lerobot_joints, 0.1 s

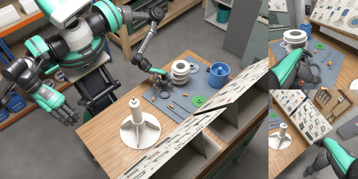R joints 103 63 -54 99 -90 97 -163, 472 -280 1275, 0 0 -100, 94 34 0, 96, tips 15 -12 123, 21 106 124, 4 106 125, -13 107 122, -28 104 102. L joints 37 69 -64 137 1 -85 151, 449 231 921, 63 -29 -72, -43 -90 -1, 55, tips 15 1 124, 15 -94 125, 6 -44 74, -10 -40 66, -21 -39 60. Torso joints 284. Base. Camera 1040 -304 1964, -53 31 -79, 63 77 -12
{"right_j1.pos": 103.5, "right_j2.pos": 62.8, "right_j3.pos": -53.9, "right_j4.pos": 98.8, "right_j5.pos": -89.9, "right_j6.pos": 97.4, "right_j7.pos": -163.4, "right_grip.pos": 100, "right_thumb_x.pos": 15.0, "right_thumb_y.pos": -12.0, "right_thumb_z.pos": 123.1, "right_index_x.pos": 21.1, "right_index_y.pos": 105.6, "right_index_z.pos": 124.2, "right_middle_x.pos": 4.0, "right_middle_y.pos": 106.3, "right_middle_z.pos": 125.3, "right_ring_x.pos": -12.5, "right_ring_y.pos": 106.7, "right_ring_z.pos": 121.6, "right_little_x.pos": -28.1, "right_little_y.pos": 104.4, "right_little_z.pos": 102.2, "left_j1.pos": 37.1, "left_j2.pos": 68.7, "left_j3.pos": -64.1, "left_j4.pos": 137.1, "left_j5.pos": 0.5, "left_j6.pos": -84.9, "left_j7.pos": 150.8, "left_grip.pos": 57, "left_thumb_x.pos": 14.9, "left_thumb_y.pos": 0.8, "left_thumb_z.pos": 124.4, "left_index_x.pos": 14.7, "left_index_y.pos": -94.4, "left_index_z.pos": 125.2, "left_middle_x.pos": 6.2, "left_middle_y.pos": -43.5, "left_middle_z.pos": 74.1, "left_ring_x.pos": -9.9, "left_ring_y.pos": -40.0, "left_ring_z.pos": 65.8, "left_little_x.pos": -21.3, "left_little_y.pos": -38.8, "left_little_z.pos": 59.6, "t1.pos": 283.8, "forward.pos": 0.0, "left.pos": 0.0, "turn_left.pos": 0.0}

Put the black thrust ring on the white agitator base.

{"right_j1.pos": 103.5, "right_j2.pos": 62.8, "right_j3.pos": -53.9, "right_j4.pos": 98.8, "right_j5.pos": -89.9, "right_j6.pos": 97.4, "right_j7.pos": -163.4, "right_grip.pos": 100, "right_thumb_x.pos": 14.9, "right_thumb_y.pos": -12.0, "right_thumb_z.pos": 123.1, "right_index_x.pos": 21.1, "right_index_y.pos": 105.6, "right_index_z.pos": 124.3, "right_middle_x.pos": 3.9, "right_middle_y.pos": 106.3, "right_middle_z.pos": 125.3, "right_ring_x.pos": -12.6, "right_ring_y.pos": 106.7, "right_ring_z.pos": 121.6, "right_little_x.pos": -28.2, "right_little_y.pos": 104.3, "right_little_z.pos": 102.2, "left_j1.pos": 36.1, "left_j2.pos": 68.1, "left_j3.pos": -64.9, "left_j4.pos": 135.8, "left_j5.pos": -1.1, "left_j6.pos": -84.0, "left_j7.pos": 151.5, "left_grip.pos": 57, "left_thumb_x.pos": 14.9, "left_thumb_y.pos": 1.1, "left_thumb_z.pos": 124.4, "left_index_x.pos": 14.7, "left_index_y.pos": -94.6, "left_index_z.pos": 125.2, "left_middle_x.pos": 6.2, "left_middle_y.pos": -43.6, "left_middle_z.pos": 73.8, "left_ring_x.pos": -9.9, "left_ring_y.pos": -40.0, "left_ring_z.pos": 65.9, "left_little_x.pos": -20.9, "left_little_y.pos": -39.1, "left_little_z.pos": 59.6, "t1.pos": 283.8, "forward.pos": 0.0, "left.pos": 0.1, "turn_left.pos": 0.0}
